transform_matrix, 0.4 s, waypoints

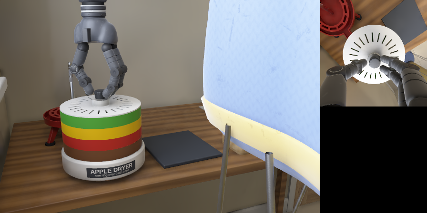R 624 168 219, 0 -1 -100, -71 -71 1, 35, tips 0 -29 177, 15 28 178, -15 28 178. Base. Camera -141 389 400, 85 -44 -28, -46 -89 0
matrix: 0.709 -0.705 -0.005 0.624 -0.705 -0.709 -0.010 0.168 0.004 0.010 -1.000 0.219; gripper: 0.035; thumb: 0.000 -0.029 0.177; index: 0.015 0.028 0.178; middle: -0.015 0.028 0.178
base: 0.000 0.000 0.000

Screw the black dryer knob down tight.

matrix: 0.998 0.066 0.003 0.622 0.066 -0.998 -0.011 0.169 0.002 0.011 -1.000 0.218
